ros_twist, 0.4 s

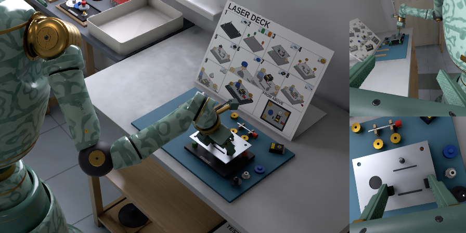R 190 -657 78, 40 -22 -89, -50 -87 -1, 69. L 391 42 256, -40 -89 -22, -80 45 -39, 110. Base. Camera -965 -903 1195, 72 24 -65, 32 -95 0

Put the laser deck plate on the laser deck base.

right_twist: {linear: {x: 0.001, y: 0.002, z: -0.002}, angular: {x: 0.00, y: 0.00, z: 0.00}}
right_gripper: {position: 0.059}
left_twist: {linear: {x: 0.000, y: 0.000, z: 0.000}, angular: {x: 0.00, y: 0.00, z: 0.00}}
left_gripper: {position: 0.110}
cmd_vel: {linear: {x: 0.000, y: 0.000}, angular: {z: 0.000}}
